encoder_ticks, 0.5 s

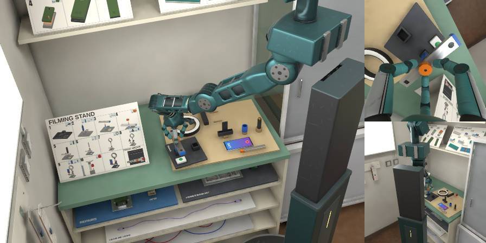R joints -17 47 29 -34 -96 -60, 556 85 127, -2 0 -100, 18 98 0, 39, tips 0 -28 152, 24 14 152, -24 14 152. Torso joints 830. Base. Camera -513 991 1375, 58 -51 -64, -71 -70 -7
1851,2579,2378,1656,951,1360,39,0,-28,152,24,14,152,-24,14,152,830,0,0,2048

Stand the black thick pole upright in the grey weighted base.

1860,2550,2492,1639,893,1293,44,0,-31,153,27,16,153,-27,15,153,831,0,0,2048
